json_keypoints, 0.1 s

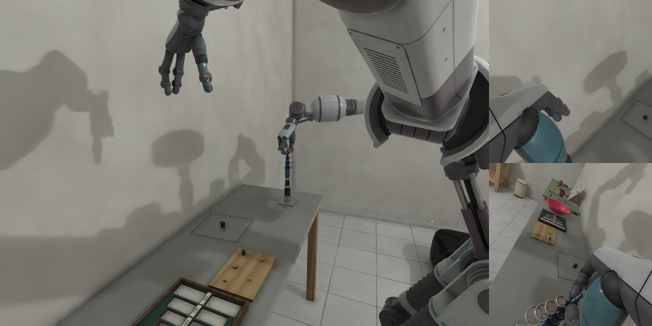R 675 -282 280, -2 4 -100, 10 99 4, 1, tips 24 42 132, 27 71 134, 9 56 78. L 542 426 636, 0 0 -100, -100 0 0, 119, tips 21 14 152, 30 -130 154, 6 -130 154. Camera -7 860 622, 63 -73 -28, -77 -64 -5
{"right": {"points": [677.0, -286.5, 399.6, 673.5, -292.4, 279.4, 675.7, -271.1, 280.2], "thumb": [23.9, 41.6, 132.0], "index": [27.3, 71.1, 134.0], "middle": [8.7, 55.7, 78.2]}, "left": {"points": [542.0, 426.4, 756.2, 472.5, 426.3, 636.2, 611.5, 426.2, 636.2], "thumb": [21.4, 13.5, 151.9], "index": [29.9, -129.6, 153.6], "middle": [5.8, -130.1, 154.5]}}

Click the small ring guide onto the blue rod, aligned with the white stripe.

{"right": {"points": [677.0, -287.1, 401.7, 673.2, -292.6, 281.4, 675.1, -272.7, 282.1], "thumb": [27.9, 66.9, 119.4], "index": [32.0, 48.2, 120.5], "middle": [8.7, 55.7, 78.3]}, "left": {"points": [543.7, 425.5, 757.7, 474.2, 425.4, 637.6, 613.2, 425.4, 637.7]}}
